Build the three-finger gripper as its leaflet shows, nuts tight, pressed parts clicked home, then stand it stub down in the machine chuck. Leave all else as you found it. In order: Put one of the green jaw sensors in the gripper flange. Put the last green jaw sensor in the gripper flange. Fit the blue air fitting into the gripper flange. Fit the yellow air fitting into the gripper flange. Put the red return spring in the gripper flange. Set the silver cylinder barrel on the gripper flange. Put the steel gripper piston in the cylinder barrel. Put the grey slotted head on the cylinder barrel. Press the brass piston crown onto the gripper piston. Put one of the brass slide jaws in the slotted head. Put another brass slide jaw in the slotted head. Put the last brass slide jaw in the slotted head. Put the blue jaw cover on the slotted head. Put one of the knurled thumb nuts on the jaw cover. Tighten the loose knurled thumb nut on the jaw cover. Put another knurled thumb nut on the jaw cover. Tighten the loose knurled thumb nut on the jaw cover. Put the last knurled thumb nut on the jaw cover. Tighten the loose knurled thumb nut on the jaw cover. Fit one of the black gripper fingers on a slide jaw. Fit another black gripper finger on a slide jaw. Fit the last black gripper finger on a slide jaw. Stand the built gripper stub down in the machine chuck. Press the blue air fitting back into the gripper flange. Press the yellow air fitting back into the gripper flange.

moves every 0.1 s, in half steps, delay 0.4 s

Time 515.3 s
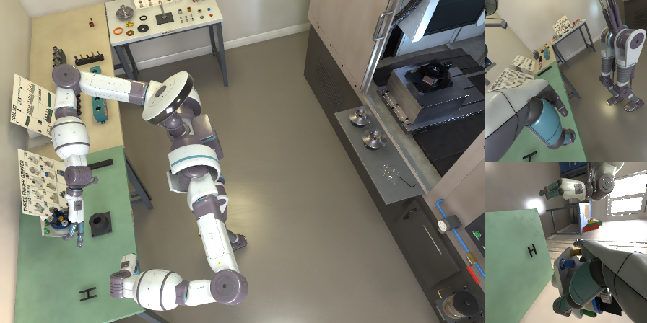C557 R287858405429566477542514410112t523515655i538678619m502616653e291775544 L361901365500600500535500406019t522469653i523415655m509445593e475821329

B432486500
B433486500
B436486500
B441487500
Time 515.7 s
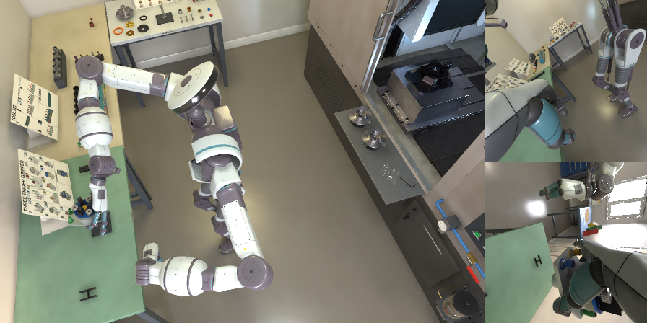C557 R311857417429566477542514410112t523515655i538678619m502616653e314775557 L385901377500600500535500406019t522469653i523415655m509445593e498821341

B447489500
B454491500
R499492498 B462492500
B472494500
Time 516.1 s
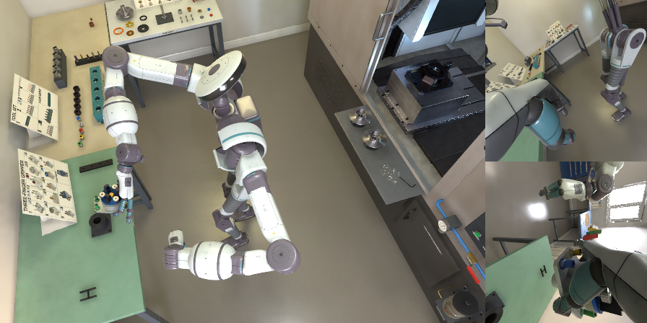C557 R337857432428566477542514410112t523515656i538678619m502616653e339775570 L411900391499600499535499406019t522469653i523415655m509445593e523821355

B483496500
B493499499
B499500498
B501500495
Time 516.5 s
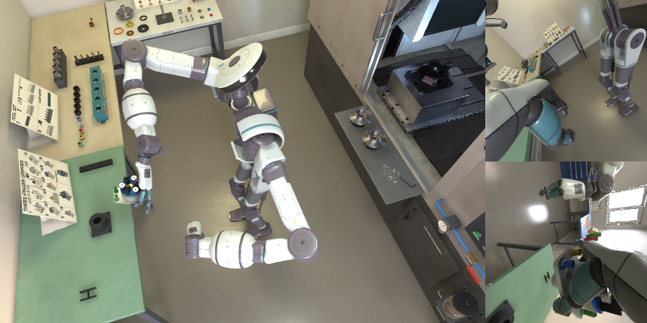C557 R355857442428566477542514410112t523515656i538678619m502616653e358775580 L429900401499600499535499406019t522469653i523415655m509445593e542821365

B500500491
B500500487
B499500483
B499500479
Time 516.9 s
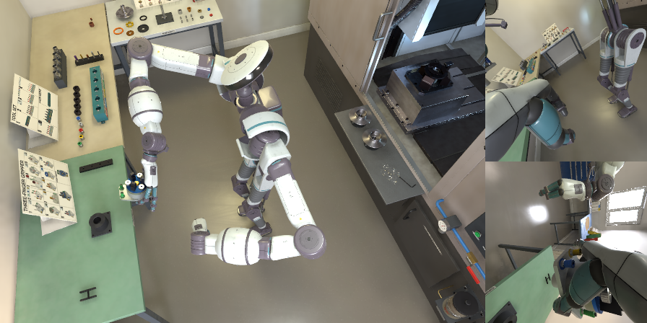C557 R359857444428566477542514410112t523515656i538678619m502616653e362775583 L433901404499600499534499406019t522469653i523415655m509445593e545821367

B499500475
B500500472
B500500469
B500500465
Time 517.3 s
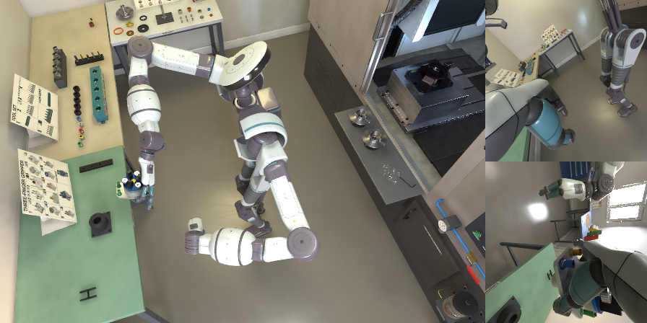C557 R356857448428566479539514409112t523515656i538678619m502616653e364775587 L428901405500600499531500405019t522469653i523415655m509445593e539821365

B500500461
B500500457
B500500454
B500500451
